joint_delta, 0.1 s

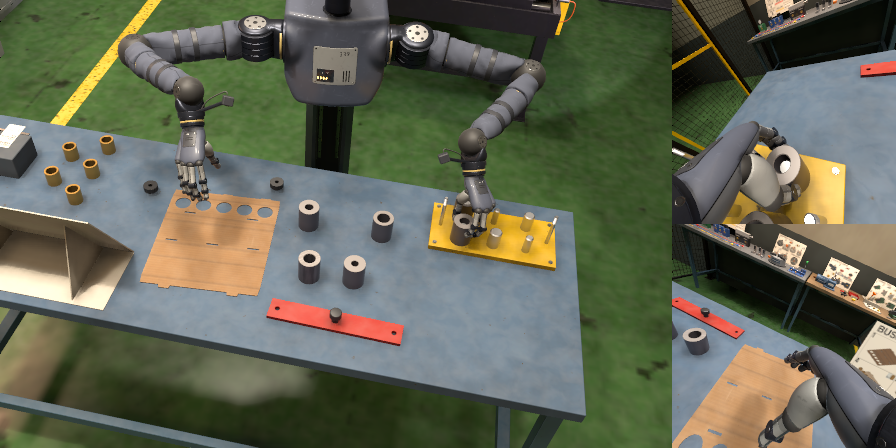R joints 86 77 -75 118 73 -65 59, 523 -307 195, 5 29 -96, 98 -18 0, 96, tips 15 -12 123, 21 106 124, 4 106 125, -13 107 122, -28 104 102. L joints 71 77 -82 117 47 -60 85, 529 353 70, 12 -21 -97, -88 -48 0, 48, tips 15 -14 124, 23 -76 125, 6 -77 126, -10 -43 56, -22 -42 51. Torso joints 685. Base. Camera 1790 -55 1371, -69 4 -72, 0 100 5

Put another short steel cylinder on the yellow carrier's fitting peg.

R500501500500500501500500t500500500i500500500m500500500r500500500l500500500 L501500501501503497499492t500501500i500499500m500499500r500500500l501500500 B500500500
